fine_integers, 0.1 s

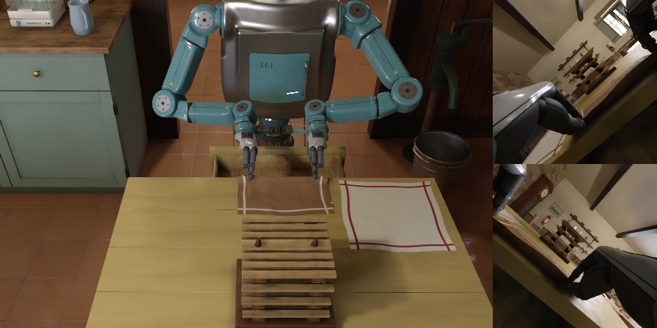R 516 -99 822, 65 0 -76, 76 0 65, 0, tips 16 40 123, 18 54 124, 6 45 63. L 516 95 824, 64 0 -77, -77 1 -64, 0, tips 15 -38 125, 17 -52 126, 6 -45 63. Base. Camera 1661 -116 1779, -78 0 -62, 0 100 0
51581,-9852,82207,18113,18080,6632,0,1616,4038,12329,1818,5401,12410,629,4529,6256,51561,9533,82420,-18097,18226,-6611,0,1456,-3770,12530,1653,-5151,12564,636,-4478,6276,0,0,0

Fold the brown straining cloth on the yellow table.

51228,-9835,82087,17987,17955,6776,0,1727,5544,11724,1896,4073,11845,630,4457,6272,51224,9614,82318,-17991,18100,-6792,9,1710,-5905,11691,2005,-3126,11658,637,-4480,6266,0,-1,0
